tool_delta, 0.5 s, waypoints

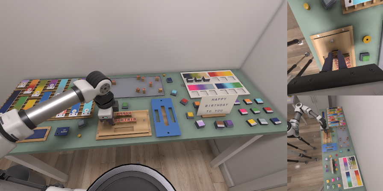R -145 522 324, 0 100 0, -8 0 100, 16. Base. Head -13 48. Camera 571, 0 74 67, 100 0 0

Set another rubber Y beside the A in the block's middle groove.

R500500510500500500493 B500500500
